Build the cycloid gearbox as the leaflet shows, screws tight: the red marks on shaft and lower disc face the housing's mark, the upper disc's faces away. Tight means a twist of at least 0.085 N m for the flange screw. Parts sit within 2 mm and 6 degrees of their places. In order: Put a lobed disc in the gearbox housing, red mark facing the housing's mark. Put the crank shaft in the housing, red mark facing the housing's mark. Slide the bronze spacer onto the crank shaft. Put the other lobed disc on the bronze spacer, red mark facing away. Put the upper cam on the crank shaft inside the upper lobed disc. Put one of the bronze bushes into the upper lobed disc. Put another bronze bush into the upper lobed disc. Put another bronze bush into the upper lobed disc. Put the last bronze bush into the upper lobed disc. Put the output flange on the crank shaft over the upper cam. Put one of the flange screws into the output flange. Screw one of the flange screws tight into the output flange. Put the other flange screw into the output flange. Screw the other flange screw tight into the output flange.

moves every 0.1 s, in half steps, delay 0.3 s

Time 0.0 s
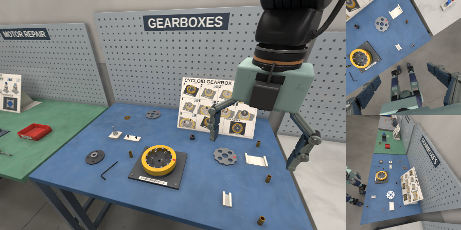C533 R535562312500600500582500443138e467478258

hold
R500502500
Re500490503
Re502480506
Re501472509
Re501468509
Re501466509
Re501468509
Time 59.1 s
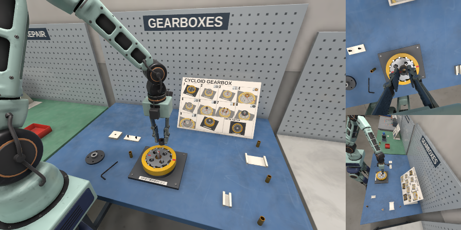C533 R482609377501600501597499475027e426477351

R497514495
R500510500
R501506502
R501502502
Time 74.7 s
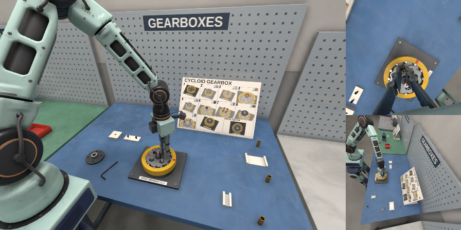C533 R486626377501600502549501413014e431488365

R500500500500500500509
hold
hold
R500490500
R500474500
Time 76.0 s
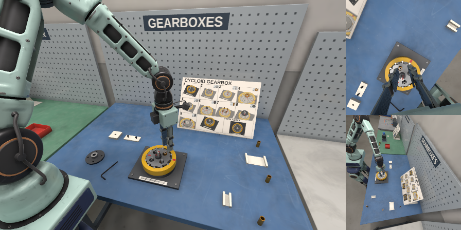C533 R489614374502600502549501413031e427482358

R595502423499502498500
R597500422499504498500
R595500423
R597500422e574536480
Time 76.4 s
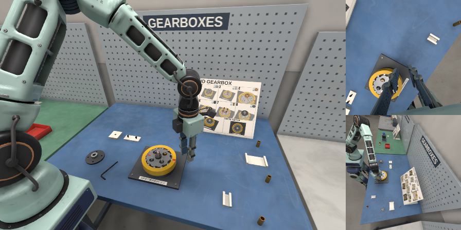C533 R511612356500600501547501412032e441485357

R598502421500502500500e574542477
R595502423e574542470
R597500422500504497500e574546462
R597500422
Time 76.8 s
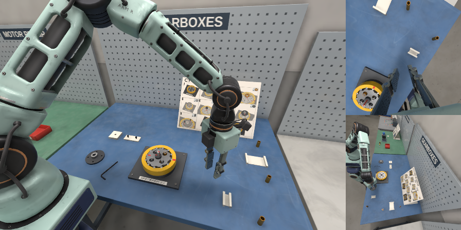C533 R529612341500600501546501411032e457492352

R592508425499502498500
R581518435499502498500
R561534452
R535548470
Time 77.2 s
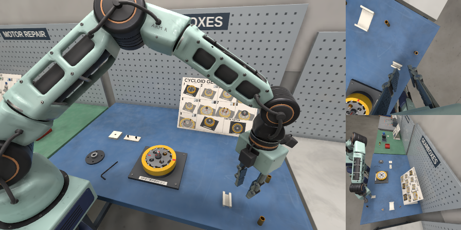C533 R552612321500600501544501410032e474503344

R516552488
R504544499
R500530500
R500520500
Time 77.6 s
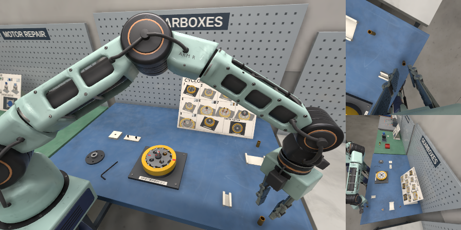C533 R563620312499600500543500410032e485515336

R500512500
R500508500
R498504501
hold
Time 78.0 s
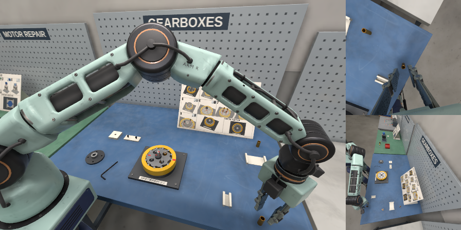C533 R563626312500600500544500410032e487518335

hold
R500500500
hold
R500508500
R500520500
R500526500
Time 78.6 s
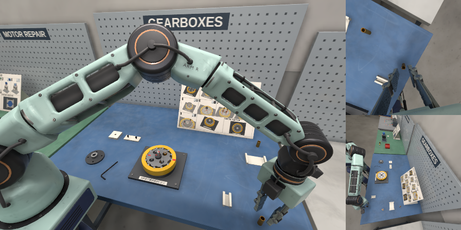C533 R563627312501600500544500410032e488519335

R502526499
R502520499
R500516500
R498510501e503510508
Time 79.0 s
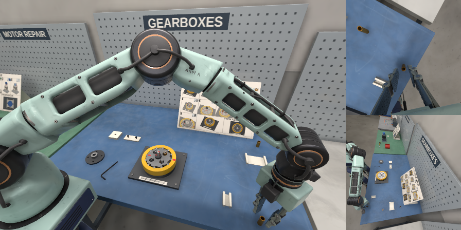C533 R563631312500600500543500410032e488521335

hold
R501500502
hold
R500500500500500500475
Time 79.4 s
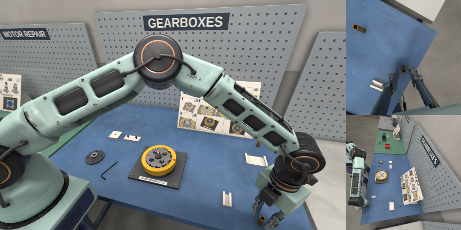C533 R563634312500600500543500410032e489523336

hold
hold
hold
hold
hold
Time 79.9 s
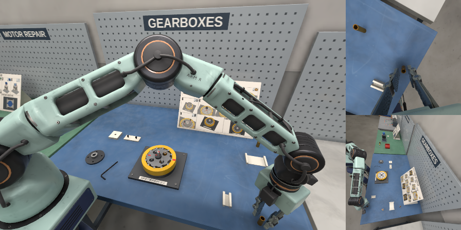C533 R563634312500600500543500410022e489523336

hold
hold
R500488500
R500472500
R500458500
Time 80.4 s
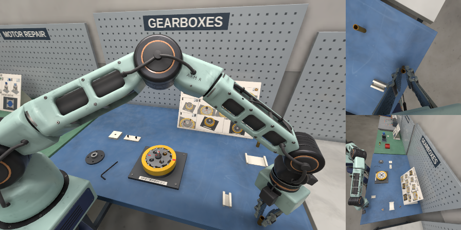C533 R563634312500600500543500410014e489523336

R500446500
R498424501
R492406506
R468406520
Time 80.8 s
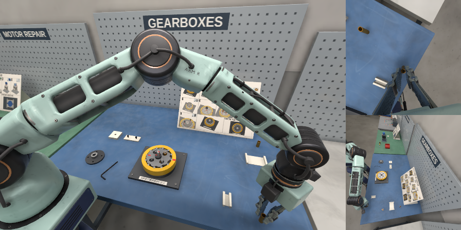C533 R563629312501600500544500410014e488520336

R439426538
R414456551498498501500e426430545
R401486558e425442546
R396500564500498503500e422446538
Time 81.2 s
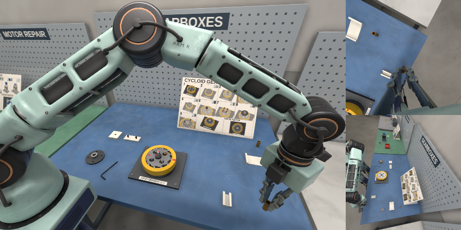C533 R562613313501600500543500410014e481509337

R393500564e420450529
R396498561500498503500e421454524
R396500564500496503500e421456517
R397500563e422460511
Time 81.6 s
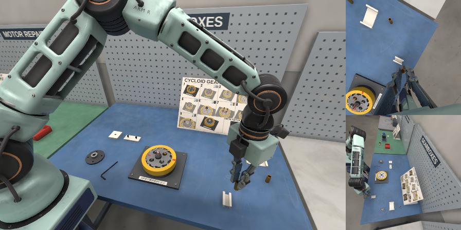C533 R543605325501600500544500410014e464494346

R396500561e421464507
R398500560501498502500e422466501
R396500561
R397498563500498503500
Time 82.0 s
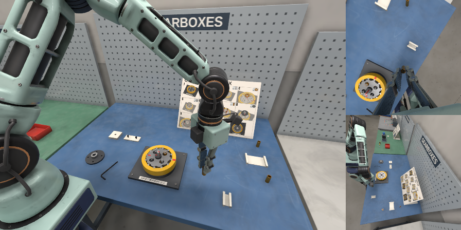C533 R518605340501600500546500411014e447484350

R399498562
R407500556501498502500
R417502549
R435506539501498502500
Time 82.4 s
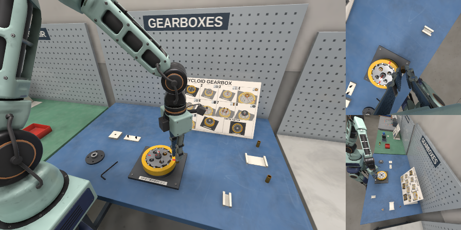C533 R498605352501600501547500412014e430477349

R449512531
R462522522
R473530517
R486532508
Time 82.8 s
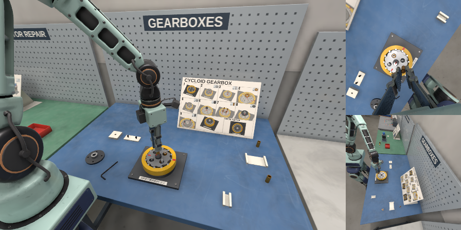C533 R478606365501600501548500412014e419473346

R497528502500500500500
R500520500
R500514500
R500510500
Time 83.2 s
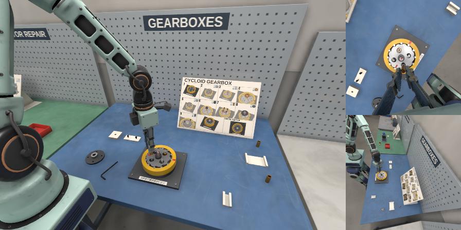C533 R472612369500600501548500413014e418475349

R500506500
hold
hold
hold
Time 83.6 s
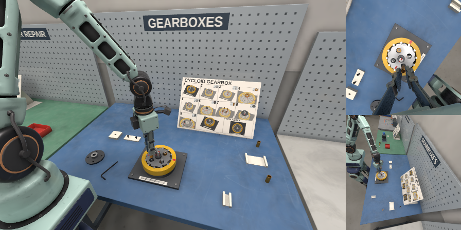C533 R472615369500600501549501413014e420477352

R502502499
R500506500
R500510500e500506510
R499512498e500506510
R499512498502500499500e503504508
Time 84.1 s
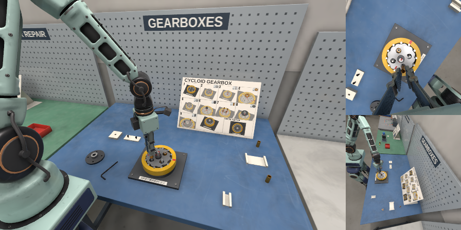C533 R472616369500600501549501413014e420477352

R500510500e505502507
R500510500e505504507
R500510500e506506505
R500510500e506504505
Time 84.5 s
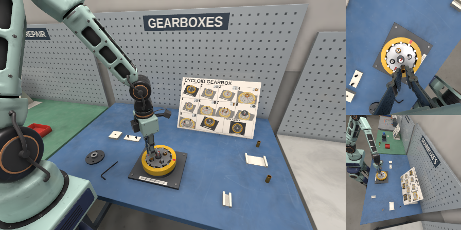C533 R472618369501600501548501413014e420478354

R500510500e507504507
R500510500e507504507
R500510500e506506505
R500510500e506506505
